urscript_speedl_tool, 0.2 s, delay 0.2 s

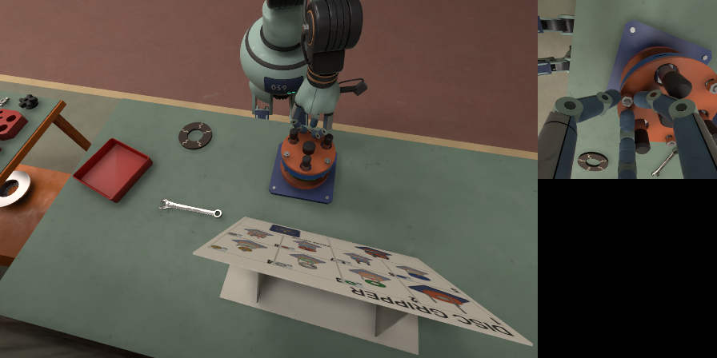R 95 490 408, 0 100 0, -40 0 -92, 17, tips 0 -17 147, 12 10 146, -15 8 146. Base. Camera 614, -2 88 48, 100 2 0

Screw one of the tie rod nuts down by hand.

speedl(in_tool([0.002, -0.002, 0.002, -0.01, 0.00, -1.95]), a=5)
rq_move(220)
set_thumb([0.000, 0.000, 0.000])
set_index([0.000, 0.000, 0.000])
set_middle([-0.002, 0.007, 0.002])
set_base([0.000, 0.000, 0.00])
